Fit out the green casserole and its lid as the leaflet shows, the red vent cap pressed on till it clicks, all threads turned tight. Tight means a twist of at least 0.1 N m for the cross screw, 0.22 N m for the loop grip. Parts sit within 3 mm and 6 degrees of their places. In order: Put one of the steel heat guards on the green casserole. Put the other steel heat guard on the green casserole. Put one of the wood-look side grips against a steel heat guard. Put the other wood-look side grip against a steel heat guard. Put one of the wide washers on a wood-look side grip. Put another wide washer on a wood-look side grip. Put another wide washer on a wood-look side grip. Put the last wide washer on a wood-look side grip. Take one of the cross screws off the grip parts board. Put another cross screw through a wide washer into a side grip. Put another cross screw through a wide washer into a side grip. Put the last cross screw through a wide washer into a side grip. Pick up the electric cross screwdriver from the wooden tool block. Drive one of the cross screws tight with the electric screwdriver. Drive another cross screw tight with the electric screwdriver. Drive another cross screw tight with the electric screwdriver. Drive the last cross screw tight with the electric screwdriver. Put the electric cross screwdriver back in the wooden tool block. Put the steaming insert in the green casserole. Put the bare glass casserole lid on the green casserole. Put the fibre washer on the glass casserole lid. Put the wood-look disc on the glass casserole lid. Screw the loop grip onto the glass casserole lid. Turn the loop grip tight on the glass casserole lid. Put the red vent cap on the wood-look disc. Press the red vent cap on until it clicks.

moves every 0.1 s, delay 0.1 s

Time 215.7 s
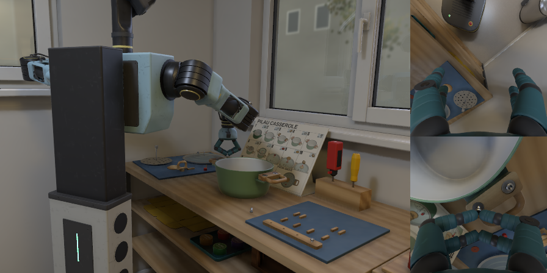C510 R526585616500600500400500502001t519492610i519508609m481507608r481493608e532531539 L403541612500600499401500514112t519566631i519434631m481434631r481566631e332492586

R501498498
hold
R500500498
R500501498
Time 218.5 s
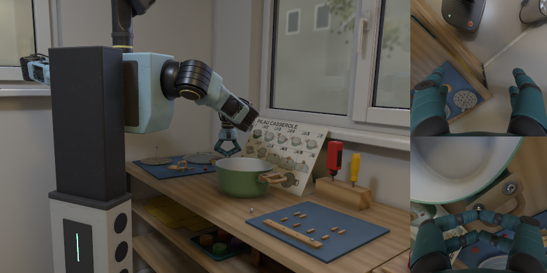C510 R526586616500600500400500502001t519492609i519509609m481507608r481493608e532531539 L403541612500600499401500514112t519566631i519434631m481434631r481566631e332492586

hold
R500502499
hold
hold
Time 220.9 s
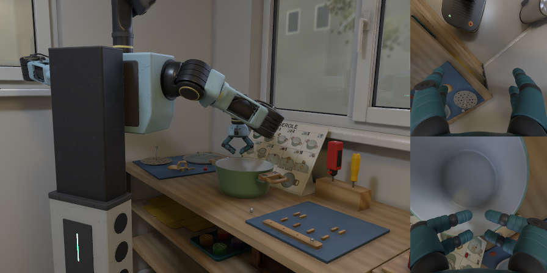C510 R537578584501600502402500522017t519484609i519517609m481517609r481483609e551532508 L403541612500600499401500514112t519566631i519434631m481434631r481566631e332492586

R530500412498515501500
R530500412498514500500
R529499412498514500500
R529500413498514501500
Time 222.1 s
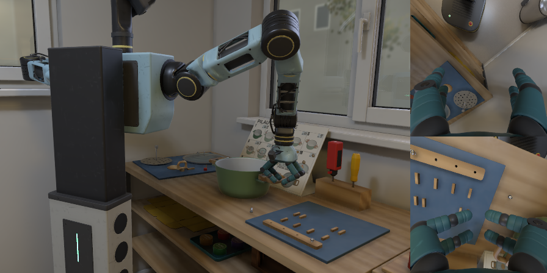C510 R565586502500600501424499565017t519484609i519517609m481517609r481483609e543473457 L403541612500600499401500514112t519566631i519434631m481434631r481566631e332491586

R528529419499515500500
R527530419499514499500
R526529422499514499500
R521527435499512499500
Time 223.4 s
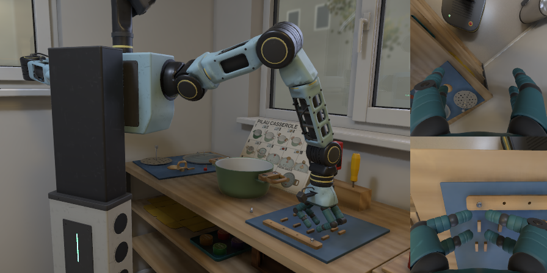C510 R578602464500600500442500581017t519484609i519517609m481517609r481483609e543480452 L404541612500600499401500514112t519566631i519434631m481434631r481566631e332491586

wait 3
R499506500
R499512500
R499517500
R499517500
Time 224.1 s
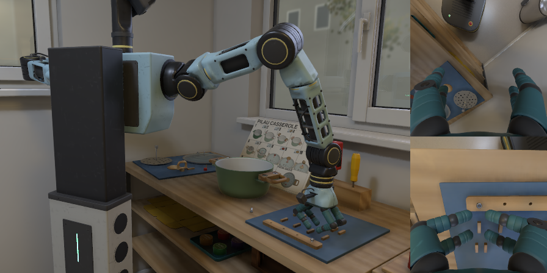C510 R577604464500600500442500581017t519484609i519517609m481517609r481483609e544482453 L404541612500600499401500514112t519566631i519434631m481434631r481566631e332491586

R499514499
R499511499
hold
R499503500
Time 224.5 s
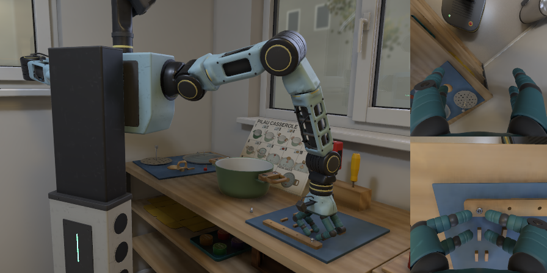C510 R577609464500600500442500581017t519484609i519517609m481517609r481483609e546485454 L404541612500600499401500514112t519566631i519434631m481434631r481566631e332491586

hold
Rt500505500i500495500m500495500r500505500
hold
Rt500505500i500495500m500495500r500505500
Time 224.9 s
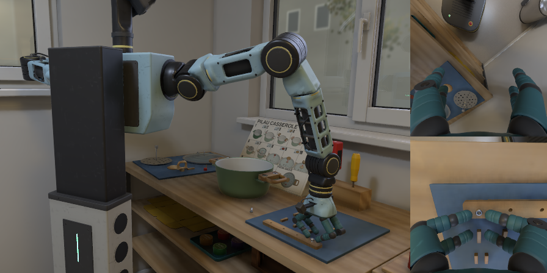C510 R577610464500600500442500581013t519486609i519515609m481515609r481485609e546486454 L404541612500600499401500514112t519566631i519434631m481434631r481566631e332491586

Rt500505500i500495500m500495500r500505500
Rt500505500i500495500m500495500r500505500
Rt500505500i500495500m500495500r500505500
Rt500499500i500501500m500495500r500505500
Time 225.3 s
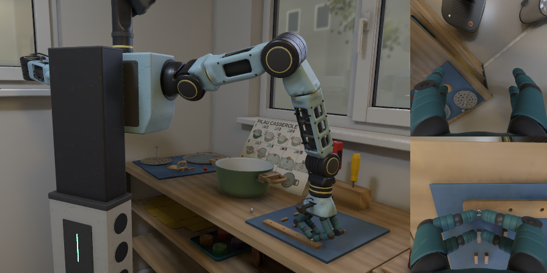C510 R577610464500600500442500581002t519491609i519510609m481509609r481491609e546485454 L404541612500600499401500514112t519566631i519434631m481434631r481566631e332491586

Rt500500499i500499500m500499500r500501500
Rt500501499i500497498m500499499r500501499
Rt500503499m500499498r500501498
Rm500498498r500502498
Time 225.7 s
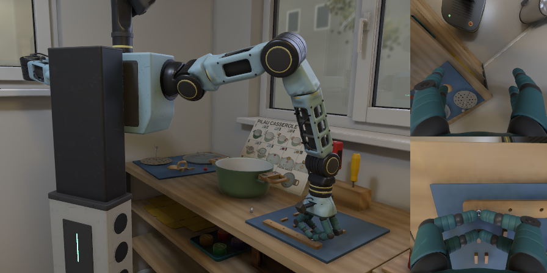C510 R577609464500600500442500581001t519492609i519509609m481507609r481493609e546485454 L404541612500600499401500514112t519566631i519434631m481434631r481566631e332491586

hold
hold
R500495499
R499489499e494493495
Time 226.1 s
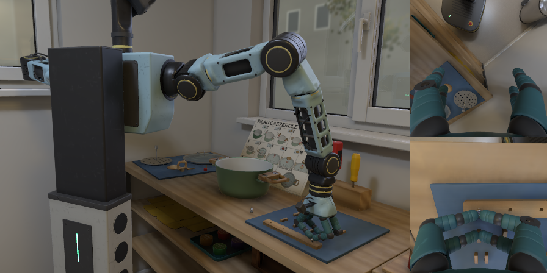C510 R577609464500600500442500581001t519492609i519509609m481507608r481493608e546485454 L404541612500600499401500514112t519566631i519434631m481434631r481566631e332491586

R499484500500496499500e492490493
R499482501500492500500
R499481504500485500500
R498482507500479500500
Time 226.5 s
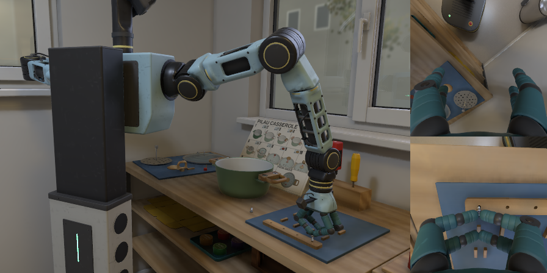C510 R577605464500600500438500578001t519492609i519509609m481507608r481493608e543482452 L404541612500600499401500514112t519566631i519434631m481434631r481566631e332491586

R498483511500474500500
R497484516500471500500
R496486519500470500500
R496488522500469500500
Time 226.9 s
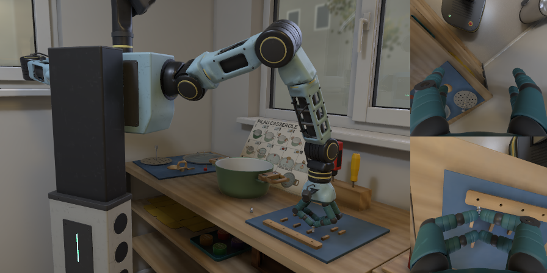C510 R577599468500600500418500558001t519492609i519509609m481507608r481493608e541478451 L404541612500600499401500514112t519566631i519434631m481434631r481566631e332491586

R496490522500469500500
R496491523501469500500
R495491523501469500500e498501498
R496491523501469500500
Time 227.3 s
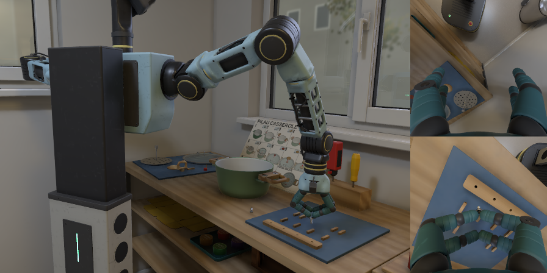C510 R576596475500600500404500527001t519492609i519509609m481507608r481493608e541477451 L404541612500600499401500514112t519566631i519434631m481434631r481566631e332491586

R496490523500469500500
R496490523500469500500
R495490523500469500500
R496490523500469500500
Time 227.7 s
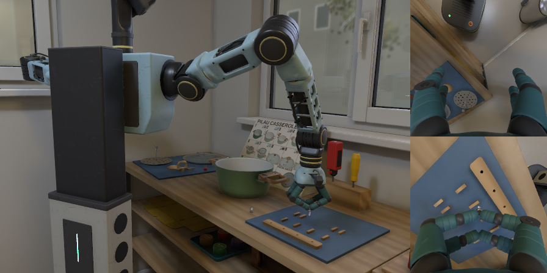C510 R575593483500600500400500492001t519492609i519509609m481507608r481493608e541477451 L404541612500600499401500514112t519566631i519434631m481434631r481566631e332491586

R496491523500469500500
R496491523500469500500
R496491523501469500500
R496490523501469500500
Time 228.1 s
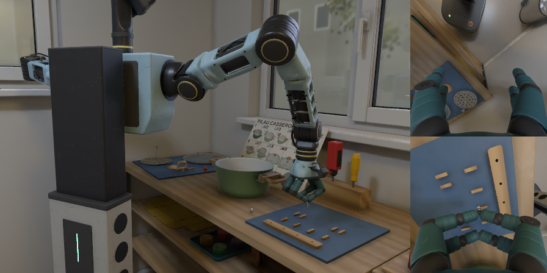C510 R574590491500600500409500459001t519492609i519509609m481507608r481493608e541478452 L404541612500600499401500514112t519566631i519434631m481434631r481566631e332491586

R496490523500469500500e503506500
R496490523500469500500
R496490523500469500500
R496491522501471500500
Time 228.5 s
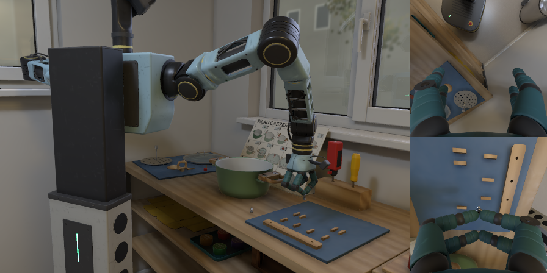C510 R573587498500600500429500430001t519492609i519509609m481507608r481493608e543480452 L404541612500600499401500514112t519566631i519434631m481434631r481566631e332491586

R497493515501479500500
R498496508
hold
R499499500500499500500
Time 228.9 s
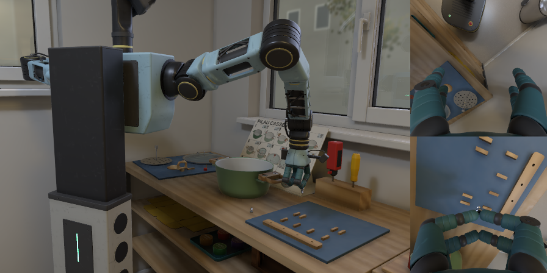C510 R573585503500600500446500416001t519492609i519509609m481507608r481493608e543480453 L404541612500600499401500514112t519566631i519434631m481434631r481566631e332491586

hold
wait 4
R498499500
R497499500
hold
